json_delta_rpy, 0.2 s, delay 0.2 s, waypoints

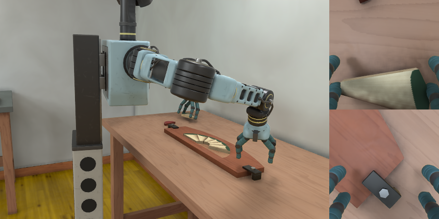R 440 -321 77, 20 26 -94, 81 -59 1, 87, tips 19 -52 131, 19 51 131, -19 52 131, -19 -51 131. L 462 418 37, -32 -9 -94, -26 96 -1, 102, tips 19 59 131, 19 -59 131, -19 -61 131, -19 61 131. Base. Camera -138 -1192 453, 27 94 -22, 96 -27 3

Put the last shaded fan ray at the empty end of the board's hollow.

{"right": {"position": {"x": 0.1, "y": -0.5, "z": -0.2}, "rotation": {"roll": 0.4, "pitch": 0.1, "yaw": 0.5}, "thumb": {"thumb_x": 0.0, "thumb_y": -0.2, "thumb_z": 0.0}, "index": {"index_x": 0.0, "index_y": 0.4, "index_z": -0.1}, "middle": {"middle_x": 0.0, "middle_y": -0.4, "middle_z": -0.2}, "ring": {"ring_x": 0.0, "ring_y": -0.4, "ring_z": -0.1}}, "left": {"position": {"x": -0.1, "y": 0.4, "z": 14.5}, "rotation": {"roll": 0.4, "pitch": 0.5, "yaw": 0.2}, "thumb": {"thumb_x": 0.0, "thumb_y": 0.2, "thumb_z": -0.1}, "index": {"index_x": 0.0, "index_y": 0.1, "index_z": 0.4}, "middle": {"middle_x": 0.0, "middle_y": 8.9, "middle_z": 2.0}, "ring": {"ring_x": 0.0, "ring_y": -8.3, "ring_z": 2.1}}, "base": {"forward": 0.3, "left": 0.0, "turn_left": 0.0}}
